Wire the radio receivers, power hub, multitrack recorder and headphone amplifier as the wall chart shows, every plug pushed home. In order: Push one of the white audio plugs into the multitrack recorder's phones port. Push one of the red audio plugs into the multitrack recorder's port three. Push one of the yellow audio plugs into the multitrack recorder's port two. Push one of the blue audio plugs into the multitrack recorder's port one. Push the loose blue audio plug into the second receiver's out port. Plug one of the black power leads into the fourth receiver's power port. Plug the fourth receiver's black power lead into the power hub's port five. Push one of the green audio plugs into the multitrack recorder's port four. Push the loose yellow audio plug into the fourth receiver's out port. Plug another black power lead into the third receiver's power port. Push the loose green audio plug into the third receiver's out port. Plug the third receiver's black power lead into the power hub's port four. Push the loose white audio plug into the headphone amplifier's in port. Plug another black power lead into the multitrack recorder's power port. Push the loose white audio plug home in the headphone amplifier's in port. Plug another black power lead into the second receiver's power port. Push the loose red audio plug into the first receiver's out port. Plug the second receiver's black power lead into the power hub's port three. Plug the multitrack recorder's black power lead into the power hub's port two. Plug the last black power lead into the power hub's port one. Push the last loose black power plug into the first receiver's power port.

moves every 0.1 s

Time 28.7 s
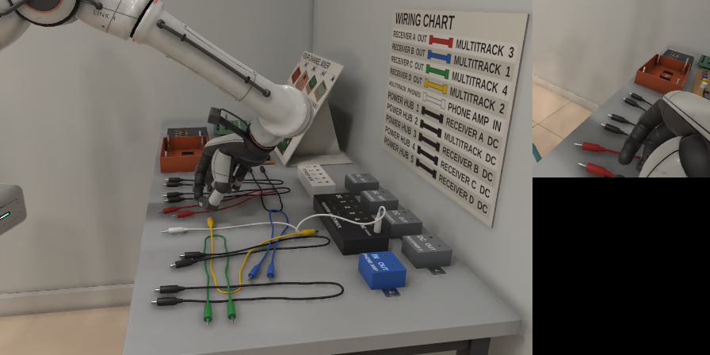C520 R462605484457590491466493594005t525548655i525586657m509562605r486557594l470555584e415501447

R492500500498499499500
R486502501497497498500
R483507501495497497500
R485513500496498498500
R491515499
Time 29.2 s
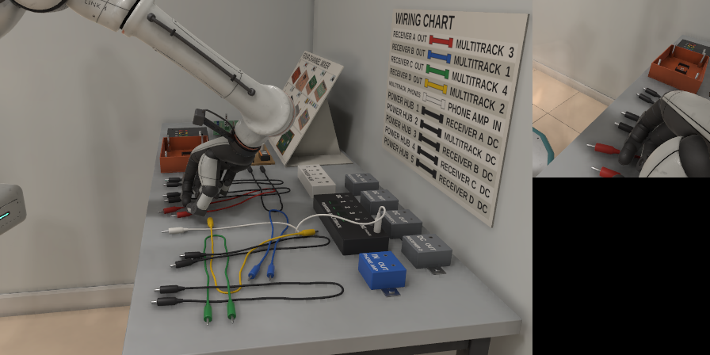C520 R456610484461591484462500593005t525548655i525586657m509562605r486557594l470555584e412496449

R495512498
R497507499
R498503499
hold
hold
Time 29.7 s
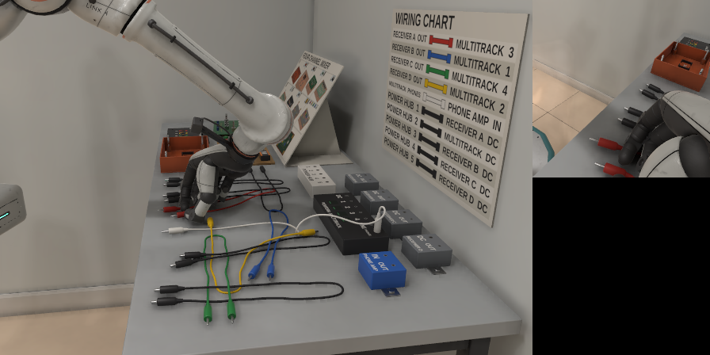C520 R455612484461591484462500593004t525548654i526586656m509562605r486557594l470555584e413497449

Ri499499500
hold
Rt499500501
R498501499
R498500499
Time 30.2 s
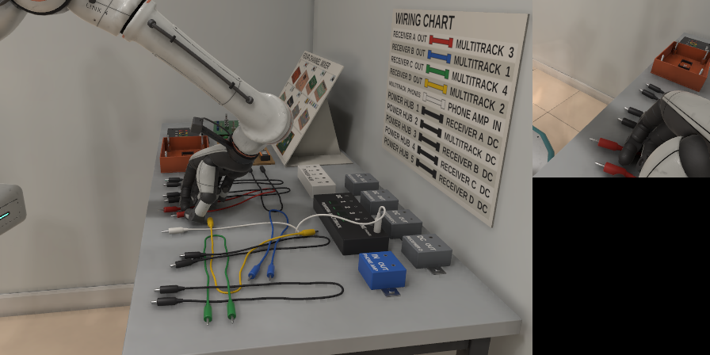C520 R455612484461591484462500593004t525548654i525585656m509562605r486557594l470555584e413497449

Rt499504500i500495500
R498500499
Rt500504500
Rt500503500i501495500
Rt500498500i500499500
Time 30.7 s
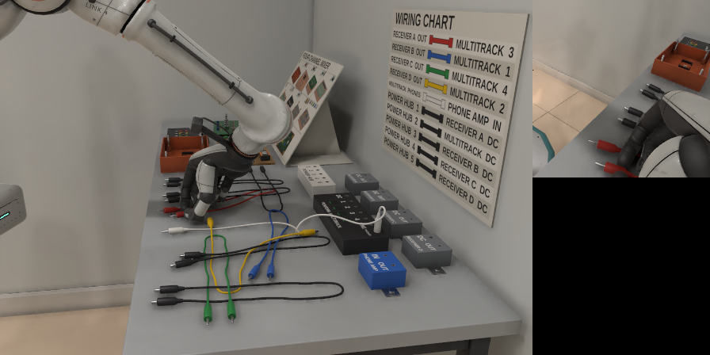C520 R455612484461591484462500593000t525552655i526581657m509562605r486557594l470555584e413497449

R499500499t500501499i501497499m500500499r500500498l501500499
Rt500503499i500496498m500500495r500500496l501501496
Rt500504499r500500496
R499498499m500500495r500500496l501501496
R499496499m500500496r500500496l501501497
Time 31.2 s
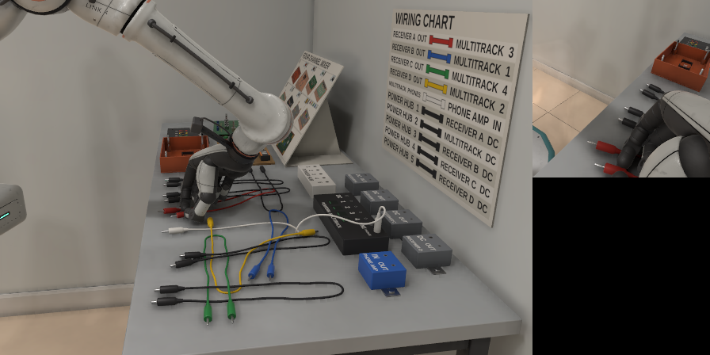C520 R455612484461591484462500593000t525552654i526579656m509562599r486557589l470557580e413497449

R499492499m500500496r500500496l500501497
R498488500t500502500i500498500m500500496r500501496l500501497
R499489500l500500499
Rm500501500r499502499
Rt500503499m500500501
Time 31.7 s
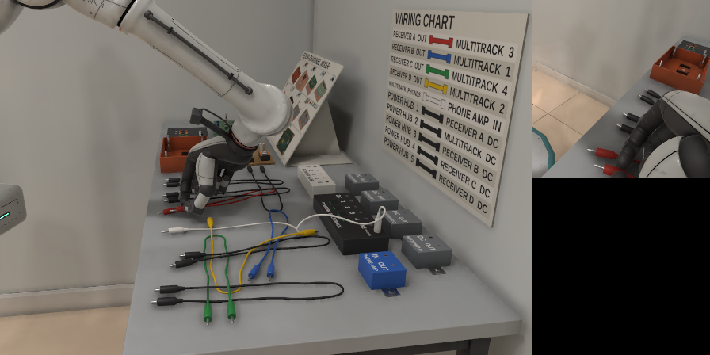C520 R455608484461591484462500593000t524552655i526579657m509562595r486558585l470557577e411495449

hold
hold
R499496499t501504498i501495498m500500499
R499491499t501505498i501494497m500501497r500501497l500501498
R501484503500501496500m500501496r500501496l500501497
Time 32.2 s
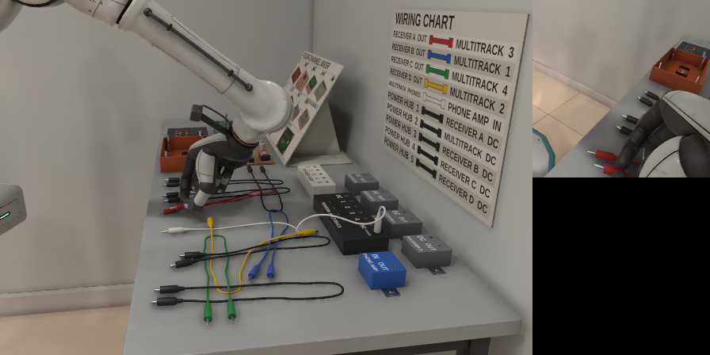C520 R455606484461591484462500593000t525553655i526579657m509563594r486559584l469558576e411494449

R505479508499502489500m500501496
R509476514499502480500t500506497i501494497m500501497r500501497l500501498
R510478519500502471500m500501498l500501498
R511482520500502467500t501507496i502493496
R511485519500501466500t501509496i502492496m500500499
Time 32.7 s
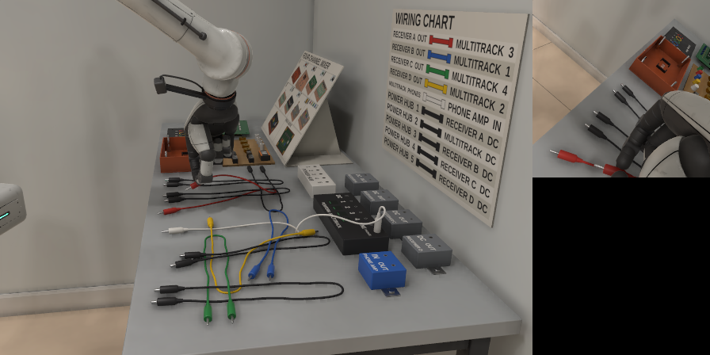C520 R463596493504598483470518594000t525553655i526579657m509564590r486560580l469559572e393475450

R511488519499499467500t501510495i502490494r499501499
R510490519497499468500t501511495i501489494
R511492520496499470500
R512491519494499474500
R512491519493501481500t501512494
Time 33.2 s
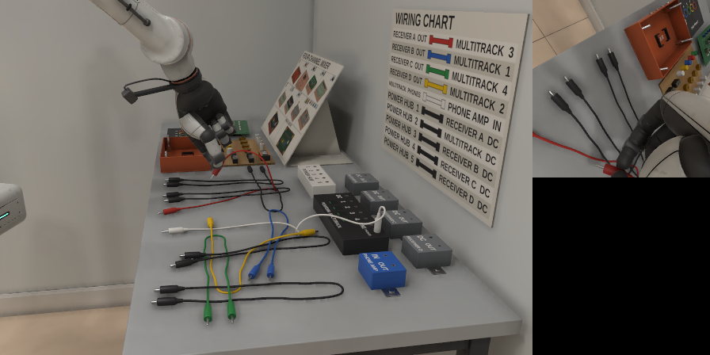C520 R473591503552581474485539591000t525553655i526579657m509564589r485561579l468559572e373464452

R512492518493503490500
R514492517492506496500
R516492516491509498500t501510495i502490494
R518492516490511498500t501512495i502489494
R525490515488514497500t501512494
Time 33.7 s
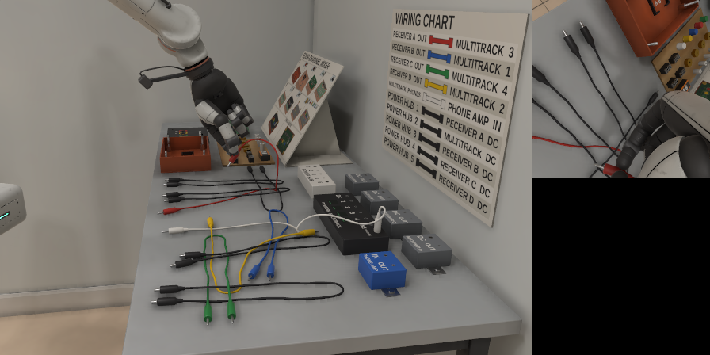C520 R482587511551572453501555584000t525553655i526579657m509564589r485561579l468559572e377468462

R533487514487518496500
R539485505487523494500
R541484491487526491500
R542484479489527488500
R543485469492529484500
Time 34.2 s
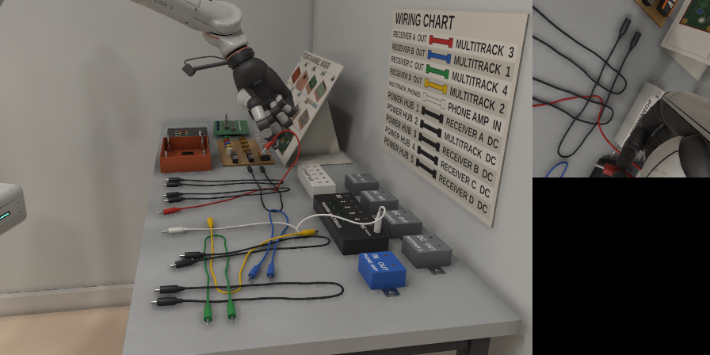C520 R501579507532555422539567563000t524553655i526579657m509564589r485561579l468559572e393487476

R545488462495530482500
R544491459499528480500
R544494458503525478500
R544496457507522477500
R543501456510519478500
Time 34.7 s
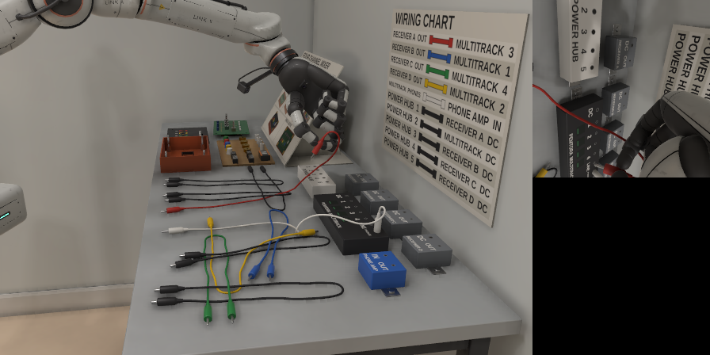C520 R526574483505553415588539529000t524553655i526579657m509564589r485561579l468559572e407503476

R542505455512515478500
R538513458512511480500
R532522463512507482500
R524529472511504485500
R513530483508502489500
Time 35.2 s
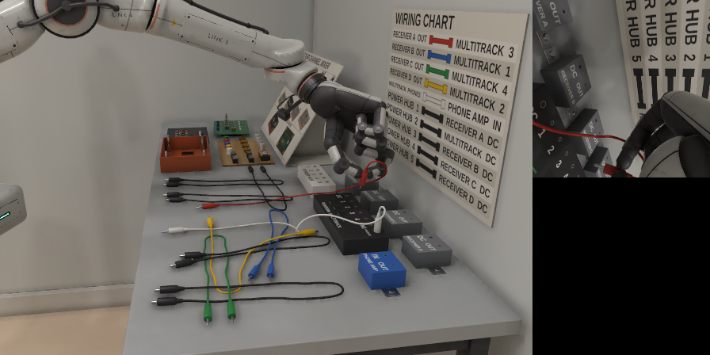C520 R544586466509569428599504516000t524553655i526579657m509564589r485561579l468559572e413507466

R505527492505501493500
R500518497502500496500
R499509498t501510495i502491495
R499502499t500506497i501494497m500500499
hold
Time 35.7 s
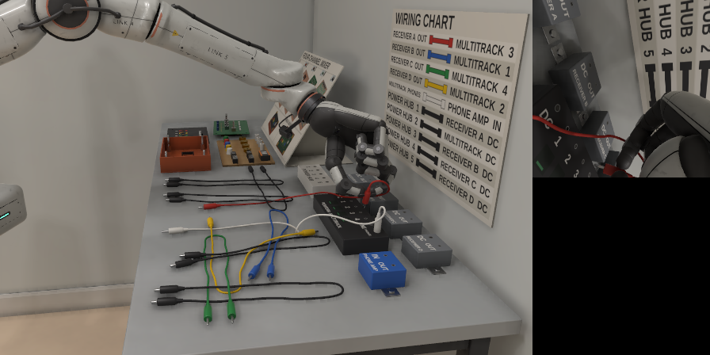C520 R545593465512570430599499516000t524553655i526579657m509564589r485561579l468559572e414508465

hold
Rt501506497
hold
hold
hold
R499504499501500500500i501493497m500500501
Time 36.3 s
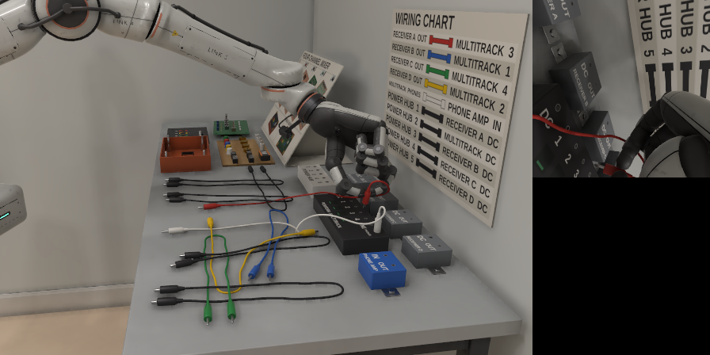C520 R545593465512570430599499516000t524553655i526579657m509564588r485561579l468559572e414508465

R500508499t501507496i502493496
R500508498
R500505498500500499500t501508496
R498502498i501492496
R496501498
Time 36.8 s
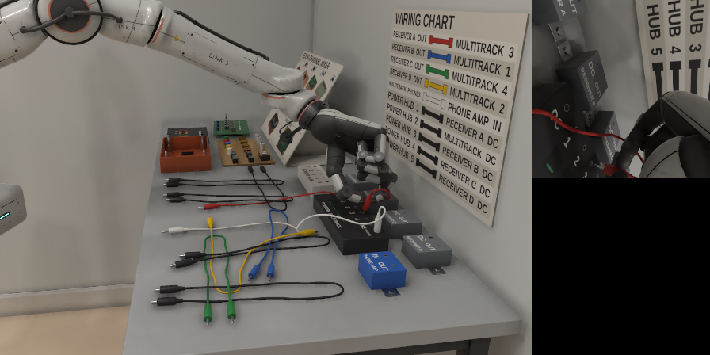C520 R545596464512570430599499516000t524553655i527579657m509564589r485561579l468559572e415509465

R498501499t501510496i501490495
R501501499t501512495i502489494
R499501499t501513494i502487493
R497501499t503514493i503486492
R497501501t503516492i503484491
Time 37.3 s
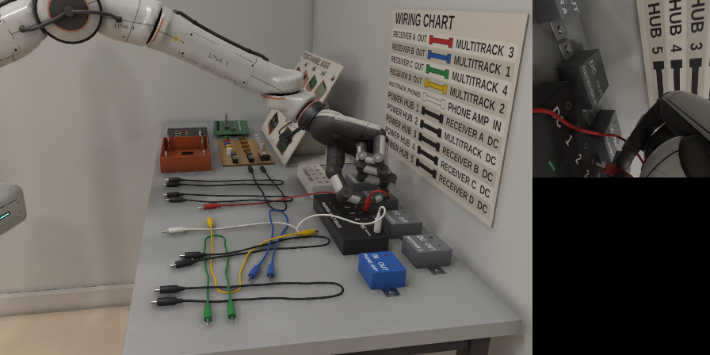C520 R545597464512571430599499516000t524553655i526579657m509564589r485561579l468559572e415509465

R499501502
R499501504
R498502505
R497502506
R496502506
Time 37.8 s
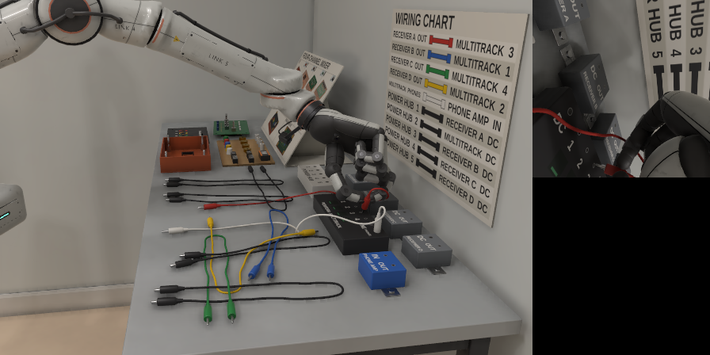C520 R545597466512571430599498516000t523553655i526579658m509564589r485561579l468559572e415509466

R496502506
R496502507
R496503505
R497504502
hold
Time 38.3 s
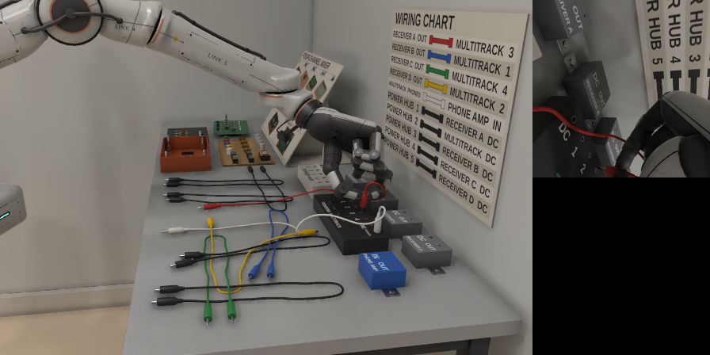C520 R544597468513570430599498516000t523554655i526579658m509564589r485561579l468559572e414510467

hold
hold
R497501500
R497499500
R498495499
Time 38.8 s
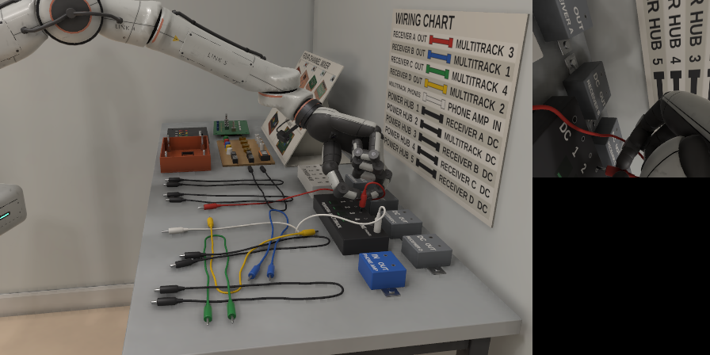C520 R544597468512571430599498516000t523553655i526579658m509564589r485561579l468559572e414509467

R498490499
R499489498t502512494i502488493m500500499
R499493497t502508497i502492496
hold
Rt502508496
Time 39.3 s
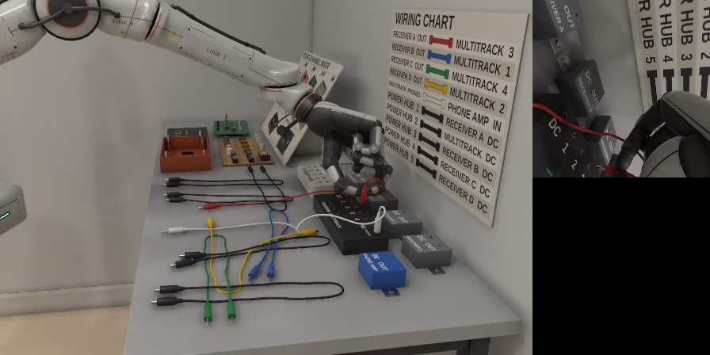C520 R544594468512571430599499516000t524553655i527579658m509564588r485561579l468559572e414507466

hold
hold
R499498498502500501500t502512494i501488493m500500502
R499499497504500501500t503515492i502485491m500500501
R500500494509500501500t503517491i503484490
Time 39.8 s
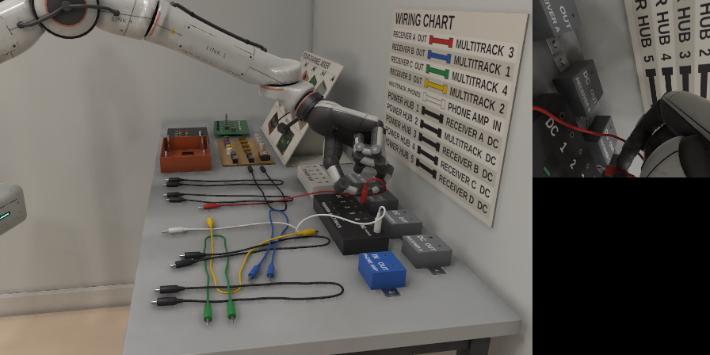C520 R544594467511574433599499516000t523553655i526579657m509564589r485561579l468559572e413507466

R500501493512500502500t503516492i503485491
R500499493510500502500t503517491i503484490
R499499495507500501500t504520489i504481488
R499501498t504523487i505478486
R499503498t504519490i504482489m500501499r500501499l501500499
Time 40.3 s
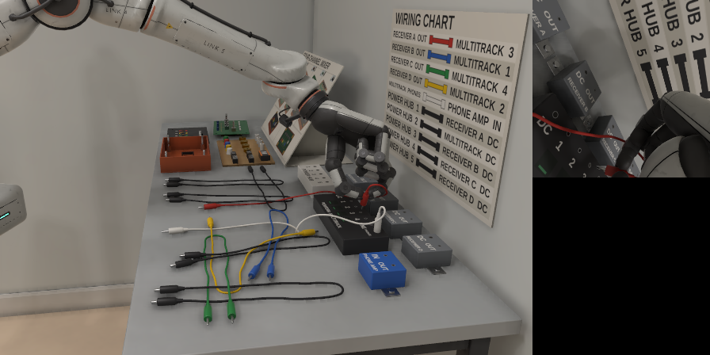C520 R544595466510582443599499516000t523553655i526579658m509564589r485561579l468559572e413503461

R500505499t503516492i503485491
R500504498
R498502498
R497500498
R498500499
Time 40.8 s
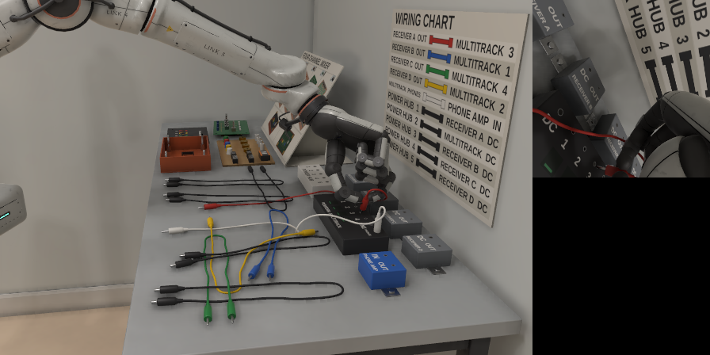C520 R544597465510582443599499516000t523553655i526579658m509565588r486562579l469559571e414504461

R500500499
R499500499
R497500499l500500501
R498500501t504519490i504482489
R499501502t504522488i504479487
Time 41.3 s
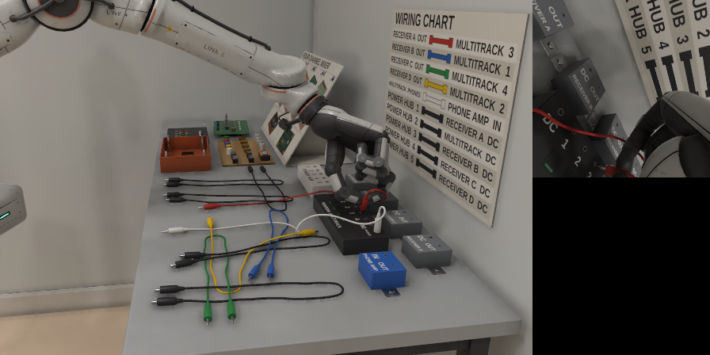C520 R544597465510582443599499516000t523553655i526579658m509565588r485562579l468559572e414504461

R499501503t504524486i505477485
R498501504t505527484i506474483l501500500
R498500505495500499500t505530482i505472480
R498499506491500498500t506531481i506470479
R499500507489500498500t506529483i506473481
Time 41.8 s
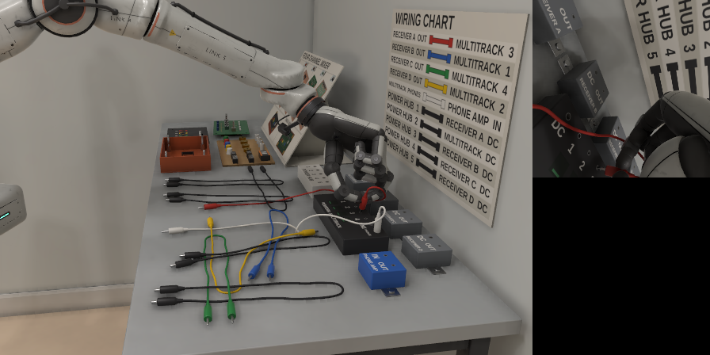C520 R544597467511577437599499516000t523554656i526579658m509565588r485562579l468559572e414506464

R498502507489500498500t506531480i506470478
R498502505492500499500
R499502503
R499502501
hold
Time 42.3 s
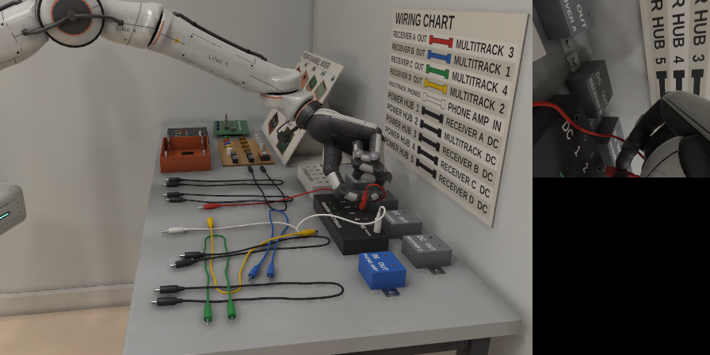C520 R544597468512570430599499516000t523554655i526579658m509565588r485562579l468559572e415510467

hold
R497502501
R497504501
R497507501
R496511501
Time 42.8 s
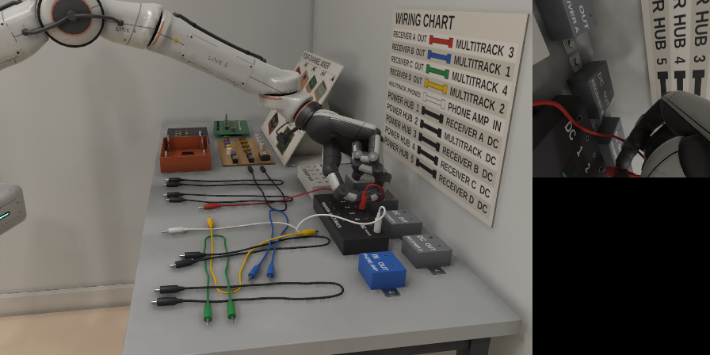C520 R543598468512570430599499516000t522554655i526579658m509565588r485562579l468559572e415510467

R496513500
R495513499
R496514499
R497514499
R496513498
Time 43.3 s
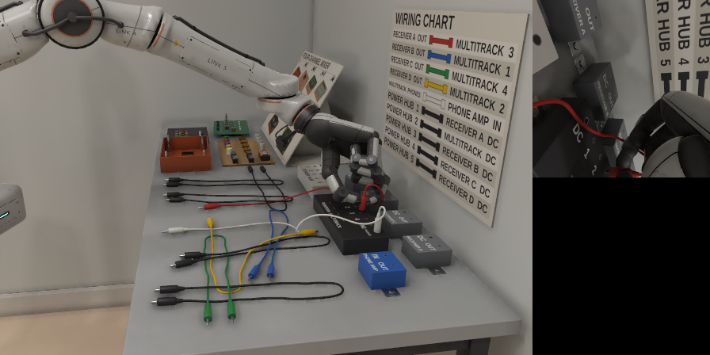C520 R543600469513570430599498516000t519555654i526580659m509565588r485562579l468559572e415511468

hold
hold
R497511497
R498507498
R499502498
R500500498
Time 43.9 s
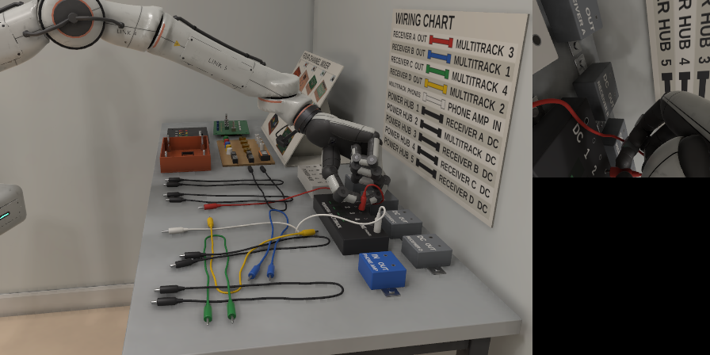C520 R543600469512570430599499516000t519555654i526579659m509565588r485562579l468559572e415511468

R500497498
R500497498
hold
hold
R499500498
R498503498
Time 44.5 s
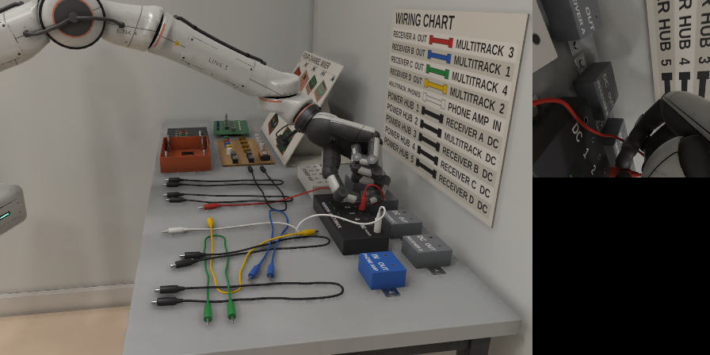C520 R543599469512570430599499516000t519555654i526579659m509565588r485562579l468559572e415511468

R497505498
R497508498
R496511497
R495514496
R495515497
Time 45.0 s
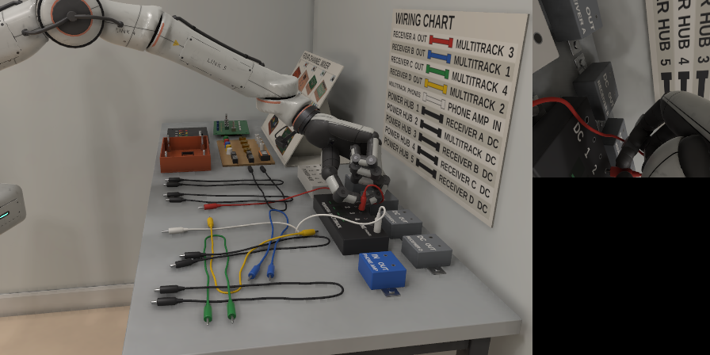C520 R543600469513570430599498516000t518555654i526580659m509565588r485562579l468559572e415511468

R496516498
R496516497
R495516496
hold
R496514497
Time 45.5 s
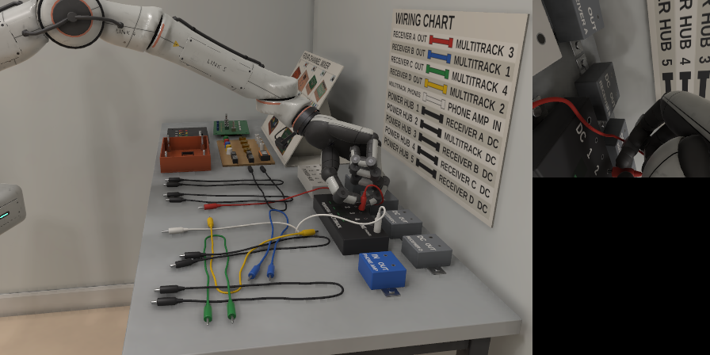C520 R543600469513570430599498516000t517555653i526580659m509565588r485562579l468559572e415511468

R498509497
R499504497
R499501497
R500499497
hold
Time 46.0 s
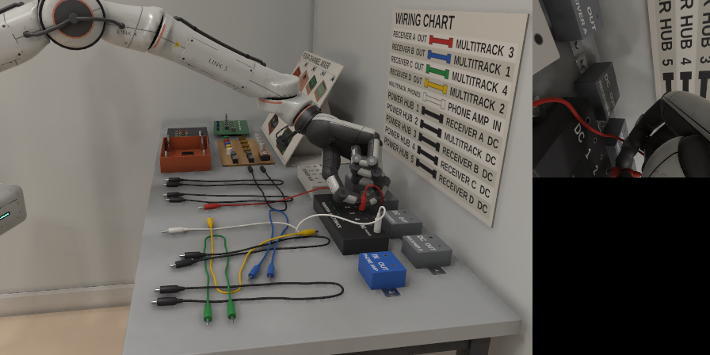C520 R543600469512570430599499516000t518555654i526579659m509565588r485562579l468559572e415511468

R500499498
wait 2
R499499498
R498498499t510529483m500499501r500500501
Rt509522488i504477484m500498504r500499502l501499502
Rt507506496i501493493m500499508r500497509l502497508
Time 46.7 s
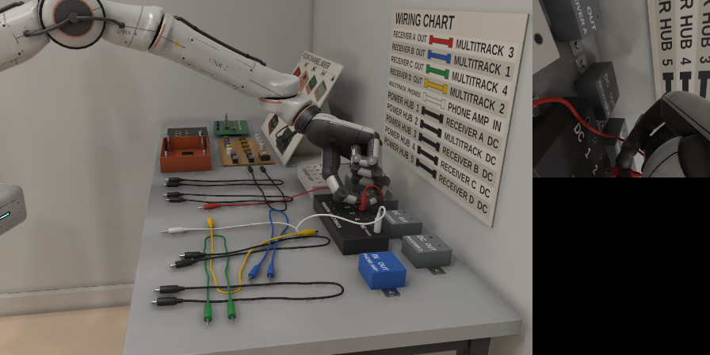C520 R543600469512570430599499516000t519555654i527579659m509564590r486561580l469559572e415511468

Rt506495500i499504497m500497512r500498509l501498508
Rt506493500i499506498m500498511r500498506l501498509
Rt504493501i499506500m500498506r500500503l500499506
Rt501496501i499505501m500500503r500500503l501499504
Rt499499500i499501500m500501503r500500503
